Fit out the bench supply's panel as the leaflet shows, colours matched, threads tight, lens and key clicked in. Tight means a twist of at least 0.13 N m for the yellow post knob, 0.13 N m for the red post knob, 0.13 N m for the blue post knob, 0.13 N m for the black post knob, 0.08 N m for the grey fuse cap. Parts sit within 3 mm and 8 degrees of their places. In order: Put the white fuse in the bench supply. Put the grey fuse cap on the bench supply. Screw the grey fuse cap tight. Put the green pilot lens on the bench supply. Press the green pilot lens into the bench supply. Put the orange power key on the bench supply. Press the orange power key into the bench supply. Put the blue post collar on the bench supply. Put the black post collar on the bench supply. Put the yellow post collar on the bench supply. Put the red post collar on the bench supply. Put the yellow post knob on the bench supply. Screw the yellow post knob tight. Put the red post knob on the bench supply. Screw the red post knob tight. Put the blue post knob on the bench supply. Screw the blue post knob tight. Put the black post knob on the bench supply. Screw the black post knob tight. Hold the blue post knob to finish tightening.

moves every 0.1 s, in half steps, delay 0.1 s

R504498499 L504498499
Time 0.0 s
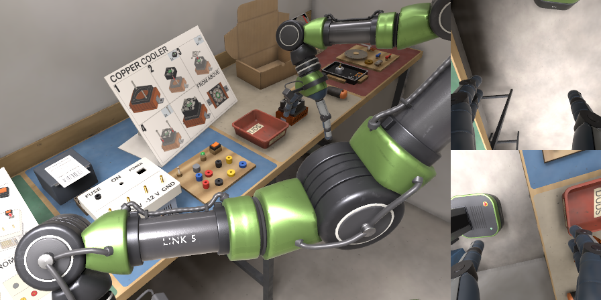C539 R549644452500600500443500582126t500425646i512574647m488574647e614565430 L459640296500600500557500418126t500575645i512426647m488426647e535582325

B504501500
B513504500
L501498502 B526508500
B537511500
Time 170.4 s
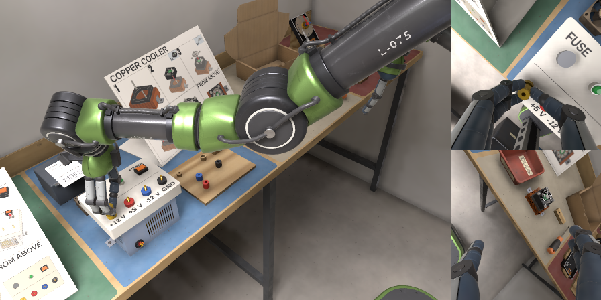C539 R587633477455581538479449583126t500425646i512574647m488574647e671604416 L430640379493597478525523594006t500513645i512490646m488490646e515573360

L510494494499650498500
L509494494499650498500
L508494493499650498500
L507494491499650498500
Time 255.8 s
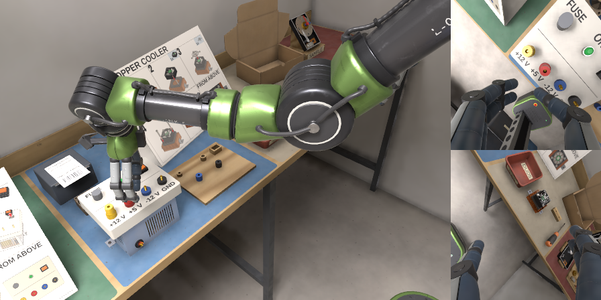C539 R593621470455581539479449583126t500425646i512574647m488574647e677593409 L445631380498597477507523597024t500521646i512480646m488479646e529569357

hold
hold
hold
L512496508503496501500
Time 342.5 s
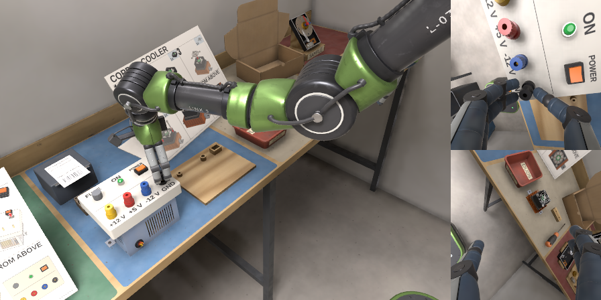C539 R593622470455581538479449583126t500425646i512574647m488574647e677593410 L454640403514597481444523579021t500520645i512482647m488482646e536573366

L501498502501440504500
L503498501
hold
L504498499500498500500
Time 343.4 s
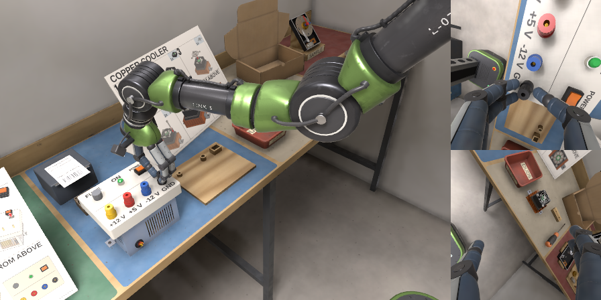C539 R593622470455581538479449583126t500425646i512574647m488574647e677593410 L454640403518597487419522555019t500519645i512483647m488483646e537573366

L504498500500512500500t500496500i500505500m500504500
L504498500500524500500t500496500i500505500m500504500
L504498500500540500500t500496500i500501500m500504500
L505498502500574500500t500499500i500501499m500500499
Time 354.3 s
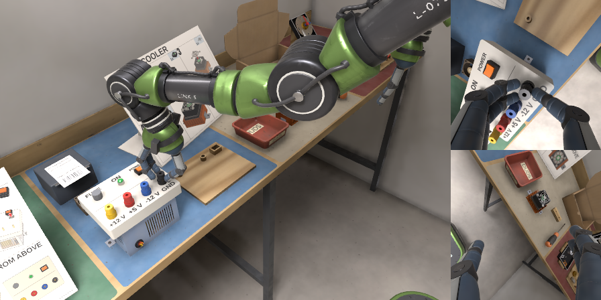C539 R593622470455581538479449583126t500425646i512574647m488574647e677593410 L455640403477597505594523477018t500518645i512483646m488483646e529566370

L504498505502350499500i500499500
L501498504502350499500
L501498504502350499500
L501498504502350499500t500501500m500499500
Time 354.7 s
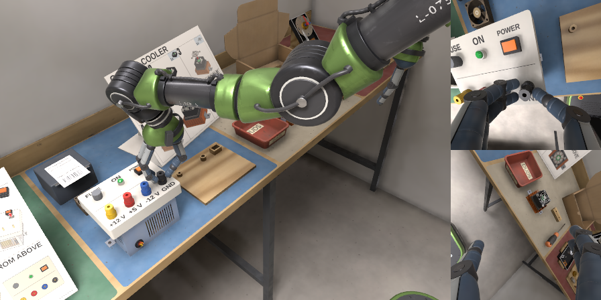C539 R593622470455581538479449583126t500425646i512574647m488574647e677593410 L455640403480597488582523552019t500518645i512482646m488482646e530567368

L501496504502350499500
L499496503502350499500
L498498501502350499500
L497498499501350502500
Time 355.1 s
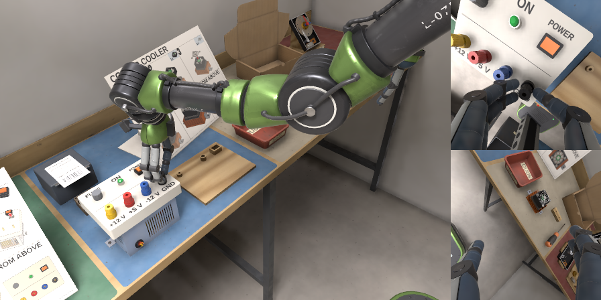C539 R593622470455581538479449583126t500425646i512574647m488574647e677593410 L454640403498597477509523597021t500519645i512482646m488482646e533570366

L497498499501350502500
L499498498501350502500
L497496499501358502500
L498496501501396504500
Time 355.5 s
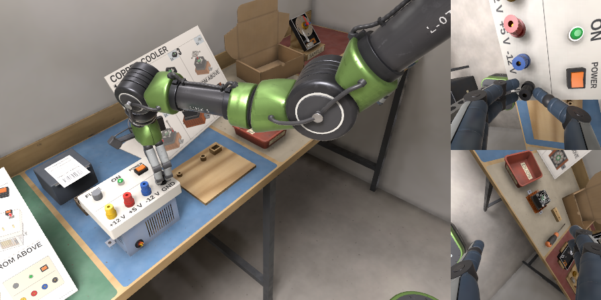C539 R593622470455581538479449583126t500425646i512574647m488574647e677593410 L454640403516597482437523574021t500519645i512482646m488482646e536573366

L500496500501440502500
L503498501
hold
hold
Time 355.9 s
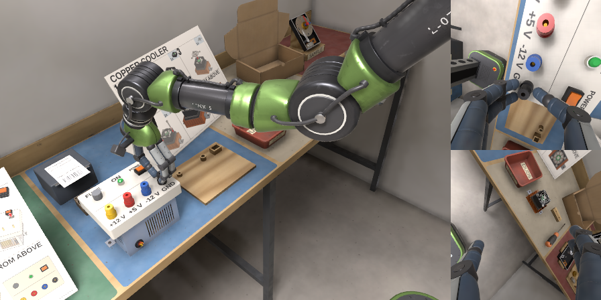C539 R593622470455581538479449583126t500425646i512574647m488574647e677593410 L454640403519597487419523555021t500519645i512482646m488482646e537573366

hold
L504498499501502502500t500498500i500504500m500503500
L504496499500504500500t500497500m500504500
L504498499500508500500i500504500
L504496500500512500500t500497500i500505500m500504500
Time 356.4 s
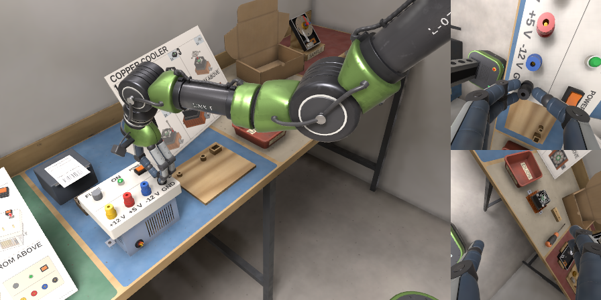C539 R593622470455581538479449583126t500425646i512574647m488574647e677593410 L454640403518597487420523556015t500517645i512485646m488485646e537573366

L503498501500522500500t500497500m500504500
L504498500500538500500t500497500i500505500m500504500
L505498502500566500500t500501501i500500499m500504500
L507498501500594500500t500494498i500506498m500505498
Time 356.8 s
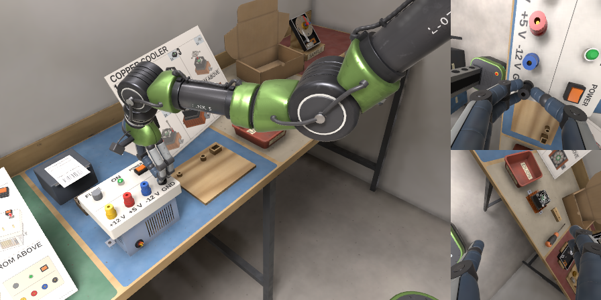C539 R593622470455581538479449583126t500425646i512574647m488574647e677593410 L454640403516597484431523569011t500516645i512488647m488487647e536573366

L507498501500614500500t500485493i500512495m500511495
L507498501501622502500t500478488i500517492m500515492
L509496501502624499500i500515493m500513494
L509494501502626499500t500480490i500516493m500514494
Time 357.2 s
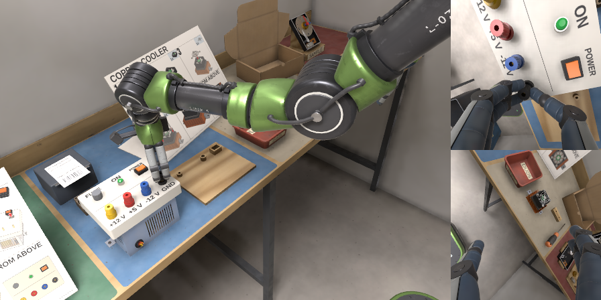C539 R593622470455581538479449583126t500425646i512574647m488574647e677593410 L454641403505597477477523594005t500513644i512490645m488490645e535572366

L508494499502626499500
L508494499502624499500
L507494497502608499500
L507494497500592500500
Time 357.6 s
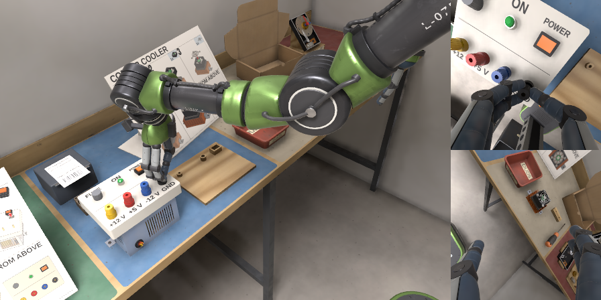C539 R593622470455581538479449583126t500425646i512574647m488574647e677593409 L455641403489597480547523585005t500512643i512490646m488490645e533570366

L507494497500578500500
L506494498500572500500
L506494498499568498500
L505494496499568498500
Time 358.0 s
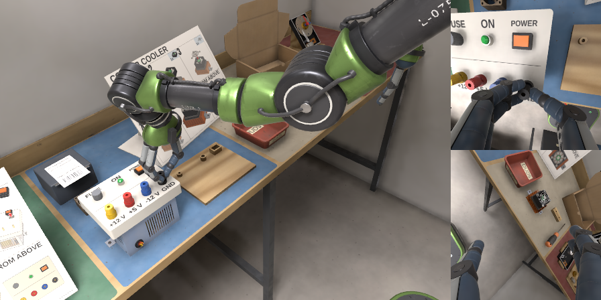C539 R593622470455581538479449583126t500425646i512574647m488574647e677593409 L455641403482597487577523559005t500512643i512490646m488490645e531568367

L505494496500568500500
L505494496500568500500
L505494496500568500500
L505494496500568500500
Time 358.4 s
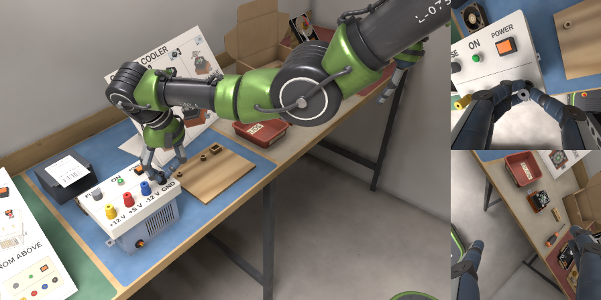C539 R593622470455581538479449583126t500425646i512574647m488574647e677593409 L455641403478597494594522527005t500513643i512490646m488490645e530567368

L505494496498568501500
L505494496498568501500
L505494496498568501500
L504494494500568500500
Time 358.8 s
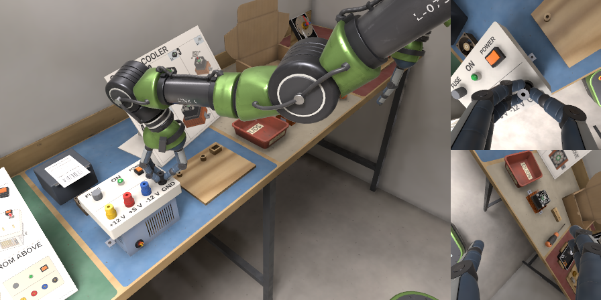C539 R593622470455581538479449583126t500425646i512574647m488574647e677593409 L455641402477597501597523496005t500512643i512490646m488490645e530566369

L502494495500566500500
L502494495500566500500
L502494495498568501500
L502494495498568501500
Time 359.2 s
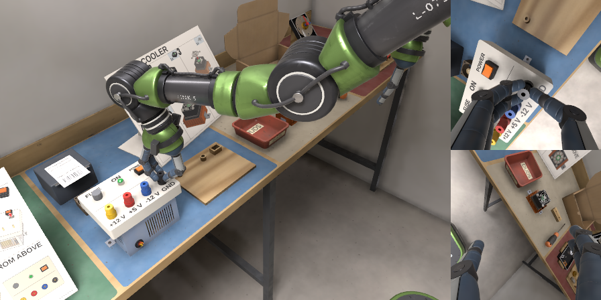C539 R593622470455581538479449583126t500425646i512574647m488574647e677593409 L455641402479597509590523462005t500512643i512490646m488490645e529566369

L502494495498568501500
L502494495500568500500
L500494496500568500500
L501494497500568500500
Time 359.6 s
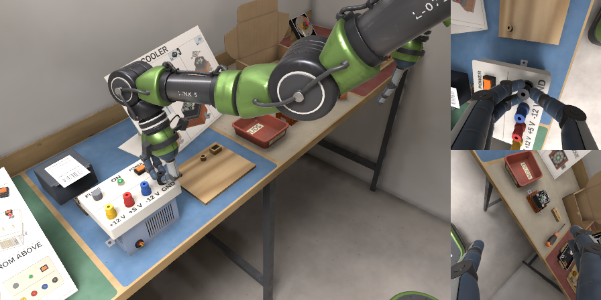C539 R593622470455581538479449583126t500425646i512574647m488574647e677593409 L455641402485597517566523429005t500512643i512490646m488490645e530566370

L501494497498568501500
L501494497498568501500
L501494497498568501500
L500494496500568500500
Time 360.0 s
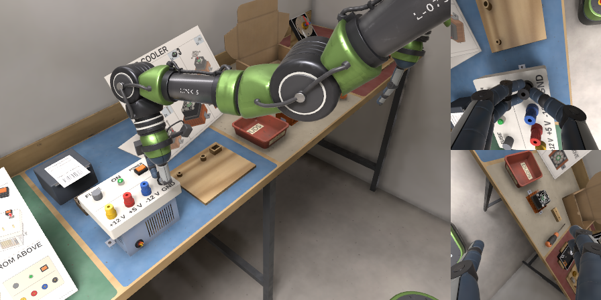C539 R593622470455581538479449583126t500425646i512574647m488574647e677593409 L455641402492597521536522409005t500512643i512490646m488490645e531567370

L500494496501568502500
L501494497501568502500
L499494498501568502500
L499494498498568501500t500482492i500517492
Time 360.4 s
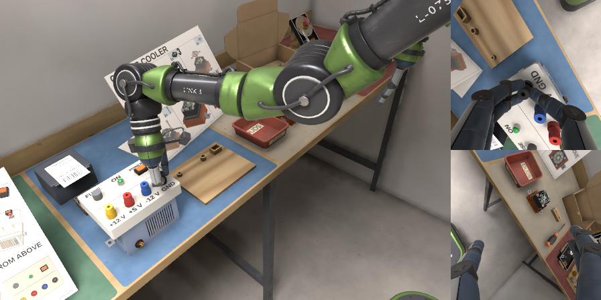C539 R593622470455581538479449583126t500425646i512574647m488574647e677593409 L455641402499597523505523403005t500512643i512490646m488490646e532568370

L499494498498568501500
L499494498499564503500
L501494497501548502500
hold
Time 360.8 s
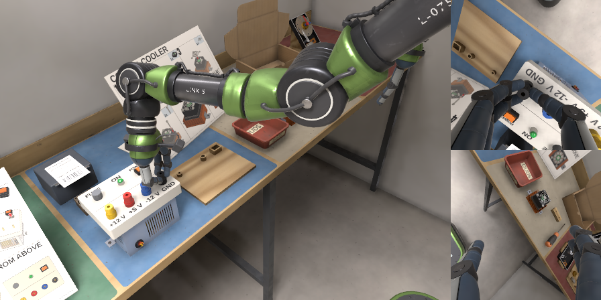C539 R593622470455581538479449583126t500425646i512574647m488574647e677593409 L454641402507597521468522408005t500512644i512490646m488490645e534569369

hold
hold
hold
L504494499
L504494499500498500500t500486494i500514494m500511495
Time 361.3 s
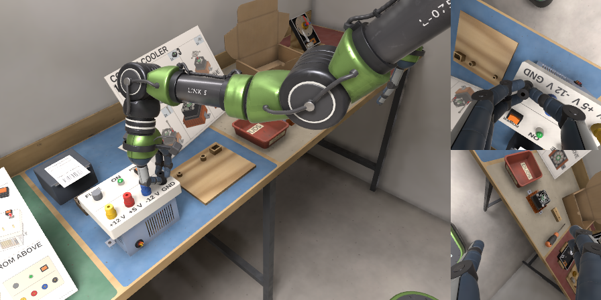C539 R593622470455581538479449583126t500425646i512574647m488574647e677593409 L454641402508597521463522410005t500512644i512490646m488490646e534570369

L504496499500494500500t500495498i500505498m500504498
L504496499500482500500t500501500i500499500m500499500
L506496498500452500500t500502500i500498500m500498500
L508496499500418500500t500503500i500497500m500497500
L508496499500394500500t500503500i500497500m500497500
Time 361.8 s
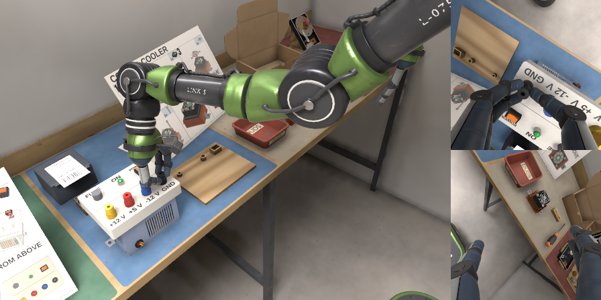C539 R593622470455581538479449583126t500425646i512574647m488574647e677593409 L454640402507597521471522407009t500514644i512488647m488488646e533569369

L510498498500382500500t500503500
L508498499500378500500i500498500
L509498501500376500500i500497500m500498500
L509498501499376498500m500497500
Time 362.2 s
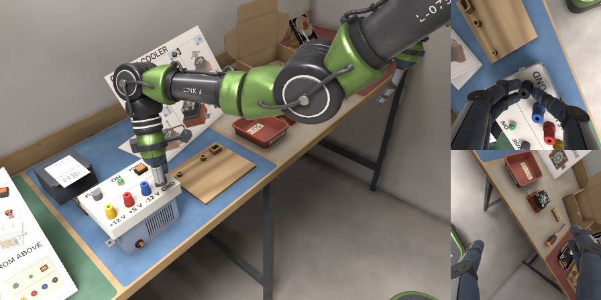C539 R593622470455581538479449583126t500425646i512574647m488574647e677593410 L455641402491597521535523409015t500517644i512485647m488485646e531567370

L509496501499382498500t500501501
L508496499499414498500t500502501
L506496500500450500500i500499500m500499501
hold
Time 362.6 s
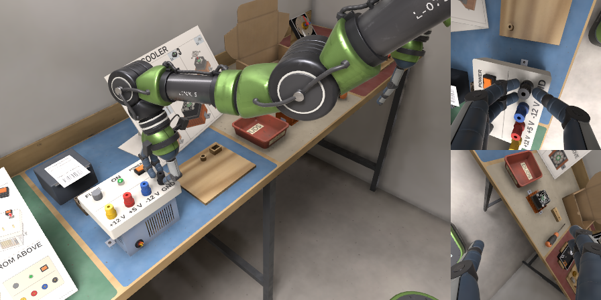C539 R593622470455581538479449583126t500425646i512574647m488574647e677593410 L455640402481597513580523444019t500519645i512482647m488483646e530566370

Lm500499500
L504496499500498500500
hold
hold
L502498499500502500500t500496500i500505500m500504500
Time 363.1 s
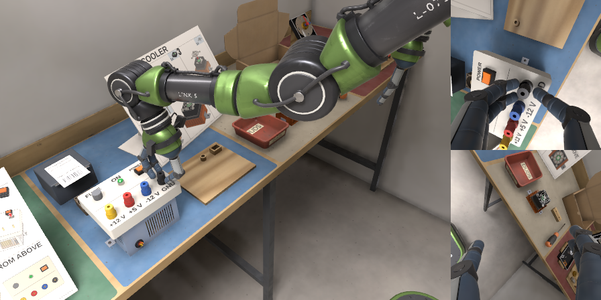C539 R593622470455581538479449583126t500425646i512574647m488574647e677593410 L455640402481597512583523448021t500519645i512482647m488482646e530566370

L503498501500504500500i500506500
L503498501500508500500t500496500m500504500
L502496499500512500500t500496500i500506499m500504500
L504498499500524500500t500496500i500506499m500504500
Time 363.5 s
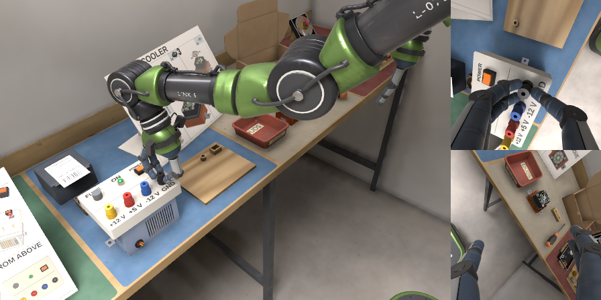C539 R593622470455581538479449583126t500425646i512574647m488574647e677593410 L455640402481597512581522446012t500515645i512487647m488486646e529566370

L503498497500536500500t500501500i500501499m500504500
L503498497500548500500t500501500m500505500
L501498497500556500500t500491496i500508497m500505498
L501498497500562500500t500483493i500514495m500511495
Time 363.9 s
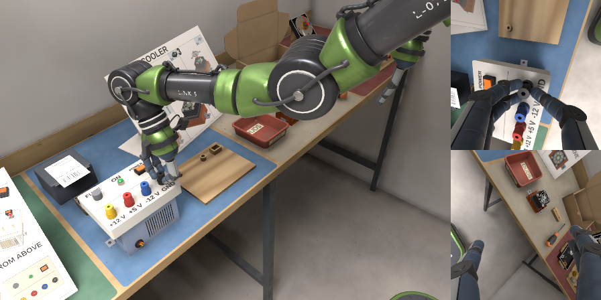C539 R593622470455581538479449583126t500425646i512574647m488574647e677593410 L455640402484597516570522432011t500516646i512486647m488488647e530566370

L501498497500564500500t500477489i500519492m500515492
L501496497500564500500t500485493i500513494m500511495
L501496497500564500500t500486494m500510496
L502496499501564502500t500485493i500515493m500511495
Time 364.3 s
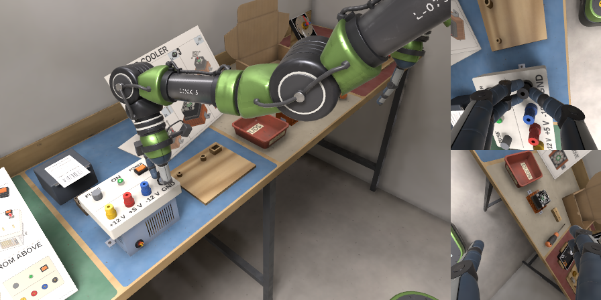C539 R593622470455581538479449583126t500425646i512574647m488574647e677593410 L455641401492597521539522411005t500512644i512488646m488490645e530566370

L500496500501564502500t500483491i500518492m500513494
L502496499501564502500t500481490i500519491m500514493
L500496500499560503500
L502494499498550501500i500520491
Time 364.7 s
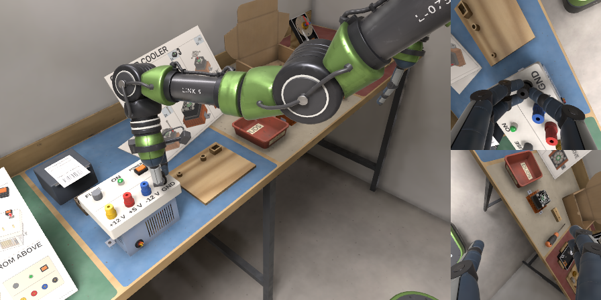C539 R593622470455581538479449583126t500425646i512574647m488574647e677593410 L455641401498597523511523403005t500511644i512488646m488491645e531567370

L502494499500538500500
L502494499500530500500
L503496501501524502500
L504496499500494500500
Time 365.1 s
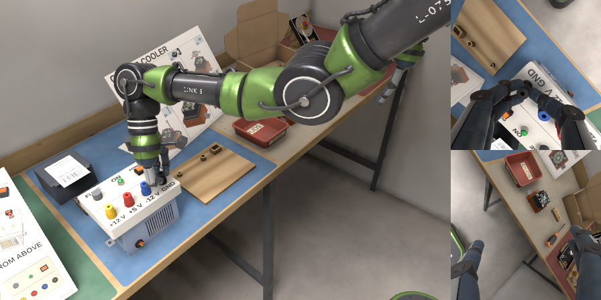C539 R593622470455581538479449583126t500425646i512574647m488574647e677593409 L454641401503597522489522403005t500511644i512488647m488491645e532568370

hold
hold
hold
hold
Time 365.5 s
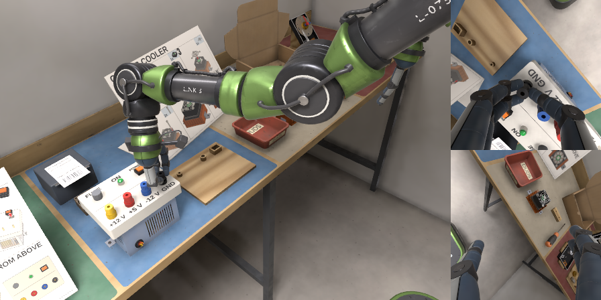C539 R593622470455581538479449583126t500425646i512574647m488574647e677593409 L454641401502598522495522403005t500511644i512488647m488491645e532568370

L504496500501508502500
L504496499501516502500t500482491i500521489m500513494
L504496499501524502500
L504496499500526500500
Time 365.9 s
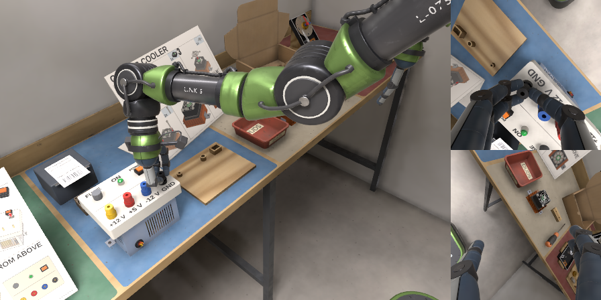C539 R593622470455581538479449583126t500425646i512574647m488574647e677593409 L454641401503597522489522403005t500511644i512488647m488491645e532568370

L502496499500526500500
L504496499500496500500
hold
hold
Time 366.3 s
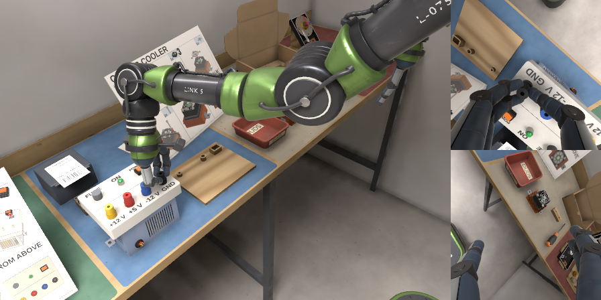C539 R593622470455581538479449583126t500425646i512574647m488574647e677593409 L454641401504597522485522404005t500511644i512488647m488491645e532568370

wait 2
Lt500487495i500516493m500509497
L504494499t500496498i500505498m500503499
L504490499t500501500i500499500m500499500
L504482500t500502500i500498500m500498500
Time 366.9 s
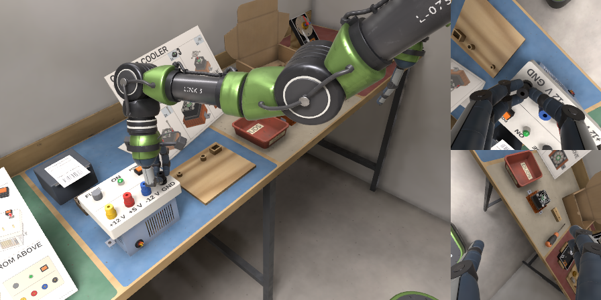C539 R593622470455581538479449583126t500425646i512574647m488574647e677593409 L454641401504597522488522403006t500512644i512487647m488491646e532568370

L504468500t500503500i500497500m500497500
L506450500t500504500i500496500m500495500
L506424498t500507501i500495500m500492500
L504408499t500505501
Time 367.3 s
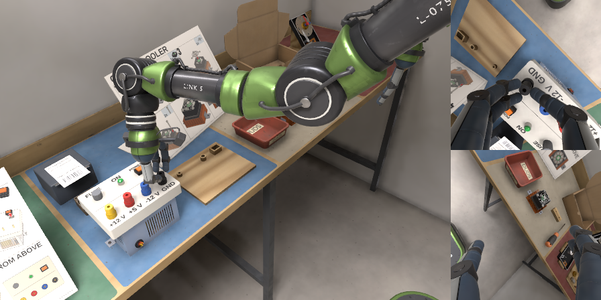C539 R593622470455581538479449583126t500425646i512574647m488574647e677593409 L454637401504597522487522403013t500515644i512484647m488487646e533569370

L504422499
hold
L504480499t500501500
hold
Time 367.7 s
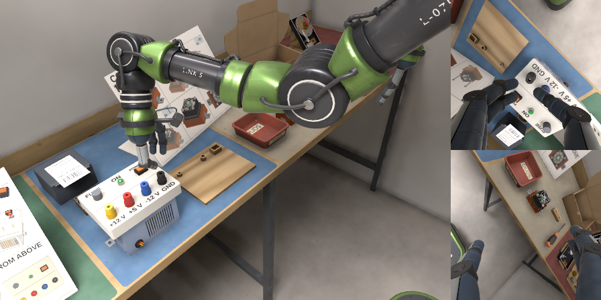C539 R593622470455581538479449583126t500425646i512574647m488574647e677593410 L455625401503597522487522403023t500520645i512480647m488480646e533569369

hold
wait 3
L503496501
hold
hold
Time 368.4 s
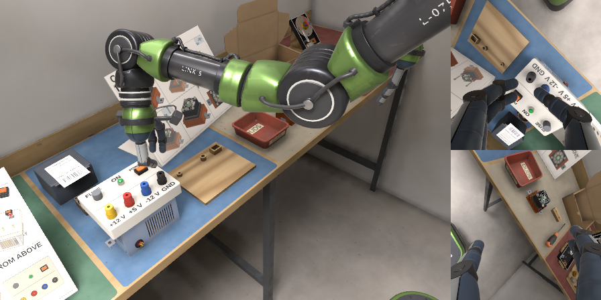C539 R593622470455581538479449583126t500425646i512574647m488574647e677593410 L454625401504597522487522403024t500521645i512480647m488480646e533569369

L504498500
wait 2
L500498496500492500500t500499500i500503499
L497498493501482502500t500494498i500506498m500504499
L492498486501468502500t500498500i500503499m500501500
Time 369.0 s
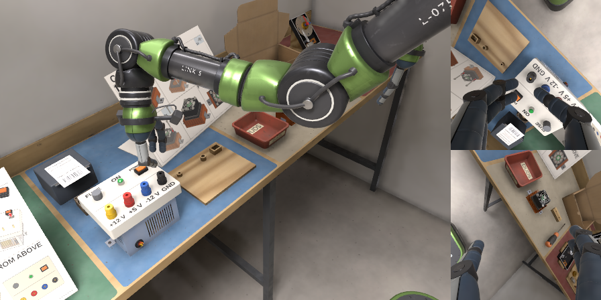C539 R593622470455581538479449583126t500425646i512574647m488574647e677593410 L454625401503597522489522403023t500520645i512481647m488480646e533569369

L487500479501460502500t500494498i500505498m500505499
L481506475500454500500t500502501i500497501m500499501
L478512472500452500500i500497501
L478522472500452500500
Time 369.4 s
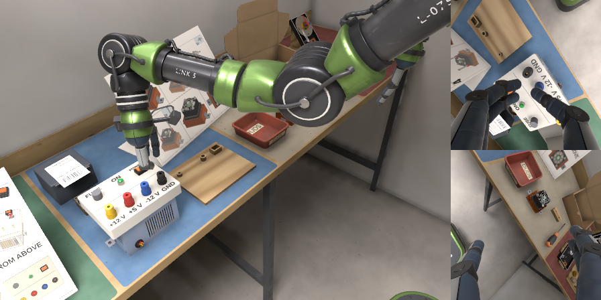C539 R593622470455581538479449583126t500425646i512574647m488574647e677593410 L452625398498597523509523403017t500517644i512484646m488483646e531568369

L481530473500452500500t500502501
L485538480500452500500
L491542484500452500500
L498544490500452500500
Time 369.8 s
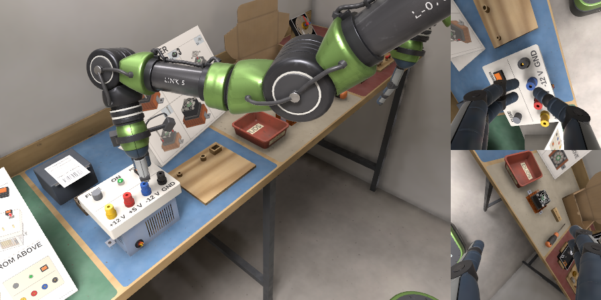C539 R593622470455581538479449583126t500425646i512574647m488574647e677593410 L448632395492597521537523410021t500520646i512481647m488481647e526564367

L500542494499450503500
L503536497499450503500
L504532499500452500500
L504522500500458500500
